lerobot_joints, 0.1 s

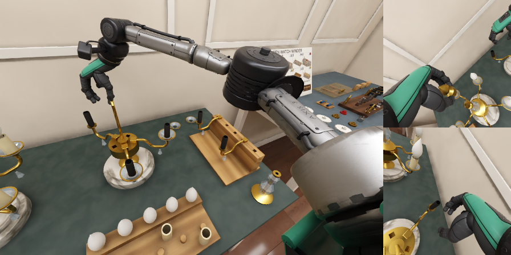R joints 107 19 -90 58 101 -61 -9, 661 -14 253, -3 -2 -100, 67 74 -3, 39, tips 15 20 125, 24 75 126, 6 74 125, -10 41 61, -22 39 58. L joints 106 55 -48 84 78 -102 13, 540 327 463, 0 0 -100, -98 21 0, 19, tips 15 -30 124, 24 -65 125, 5 -63 125, -10 -43 56, -22 -42 51. Torso joints 218. Base. Head -29 32. Camera 147 -42 518, 66 -41 -63, -47 -88 8
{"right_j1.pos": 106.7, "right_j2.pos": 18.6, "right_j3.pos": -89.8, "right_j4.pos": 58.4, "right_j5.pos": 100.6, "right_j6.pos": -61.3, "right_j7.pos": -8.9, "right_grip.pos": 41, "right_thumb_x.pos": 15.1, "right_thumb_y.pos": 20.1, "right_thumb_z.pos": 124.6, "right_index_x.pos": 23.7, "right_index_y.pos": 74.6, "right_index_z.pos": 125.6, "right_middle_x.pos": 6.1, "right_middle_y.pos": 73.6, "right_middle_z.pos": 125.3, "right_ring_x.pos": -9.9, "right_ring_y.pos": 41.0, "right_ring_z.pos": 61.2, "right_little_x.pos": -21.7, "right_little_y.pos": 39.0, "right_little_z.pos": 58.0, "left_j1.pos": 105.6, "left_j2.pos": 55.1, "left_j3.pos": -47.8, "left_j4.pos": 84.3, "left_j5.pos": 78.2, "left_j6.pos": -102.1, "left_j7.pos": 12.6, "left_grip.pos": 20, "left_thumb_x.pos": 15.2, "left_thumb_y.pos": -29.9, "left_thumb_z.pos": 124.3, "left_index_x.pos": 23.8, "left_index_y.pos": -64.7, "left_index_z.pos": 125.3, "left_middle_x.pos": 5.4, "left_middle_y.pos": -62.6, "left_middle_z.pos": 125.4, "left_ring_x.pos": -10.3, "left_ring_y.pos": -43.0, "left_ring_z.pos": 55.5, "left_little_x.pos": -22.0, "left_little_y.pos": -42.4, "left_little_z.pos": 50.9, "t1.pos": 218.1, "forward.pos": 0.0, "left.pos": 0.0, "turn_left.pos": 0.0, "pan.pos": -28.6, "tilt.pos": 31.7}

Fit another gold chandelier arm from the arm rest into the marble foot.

{"right_j1.pos": 104.6, "right_j2.pos": 28.9, "right_j3.pos": -87.0, "right_j4.pos": 64.5, "right_j5.pos": 105.4, "right_j6.pos": -64.0, "right_j7.pos": -22.2, "right_grip.pos": 42, "right_thumb_x.pos": 15.2, "right_thumb_y.pos": 20.1, "right_thumb_z.pos": 124.6, "right_index_x.pos": 23.8, "right_index_y.pos": 75.1, "right_index_z.pos": 125.6, "right_middle_x.pos": 6.6, "right_middle_y.pos": 74.1, "right_middle_z.pos": 125.0, "right_ring_x.pos": -9.9, "right_ring_y.pos": 39.3, "right_ring_z.pos": 64.3, "right_little_x.pos": -20.7, "right_little_y.pos": 39.0, "right_little_z.pos": 59.6, "left_j1.pos": 105.7, "left_j2.pos": 55.2, "left_j3.pos": -47.8, "left_j4.pos": 84.2, "left_j5.pos": 78.2, "left_j6.pos": -102.2, "left_j7.pos": 12.6, "left_grip.pos": 4, "left_thumb_x.pos": 16.4, "left_thumb_y.pos": -42.8, "left_thumb_z.pos": 120.9, "left_index_x.pos": 22.4, "left_index_y.pos": -55.9, "left_index_z.pos": 122.6, "left_middle_x.pos": 5.4, "left_middle_y.pos": -57.9, "left_middle_z.pos": 123.7, "left_ring_x.pos": -10.4, "left_ring_y.pos": -43.2, "left_ring_z.pos": 55.2, "left_little_x.pos": -21.4, "left_little_y.pos": -41.5, "left_little_z.pos": 51.5, "t1.pos": 218.0, "forward.pos": 0.0, "left.pos": 0.1, "turn_left.pos": 0.0, "pan.pos": -28.6, "tilt.pos": 31.7}
